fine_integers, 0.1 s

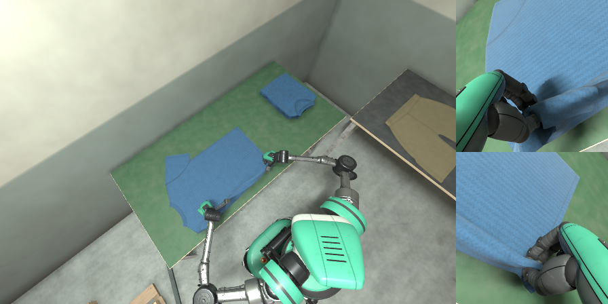R 514 -233 58, -20 0 -98, 98 0 -20, 0, tips 16 40 123, 21 56 125, 4 55 125, -12 51 122, -28 52 109. L 511 230 112, -21 1 -98, -98 0 21, 0, tips 17 -44 122, 22 -60 125, 4 -58 125, -12 -54 122, -28 -55 109. Base. Camera 261 253 1366, 34 -24 -91, -64 -76 -4
51432,-23311,5754,-21121,-21219,2186,47,1598,4038,12303,2112,5642,12531,390,5528,12499,-1226,5096,12204,-2805,5215,10939,51097,23019,11183,21179,-21132,-2361,36,1679,-4355,12213,2168,-5964,12531,430,-5817,12502,-1245,-5390,12199,-2788,-5546,10942,0,0,0

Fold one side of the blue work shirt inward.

49902,-23279,5812,-21101,-21204,2213,33,1808,6197,11331,2010,4284,12003,425,5036,12247,-1220,5049,12188,-2796,5212,10940,49490,23003,11289,21143,-21116,-2388,0,1796,-6155,11380,2051,-4570,12012,456,-5165,12214,-1247,-5471,12200,-2783,-5542,10943,1417,-3,0
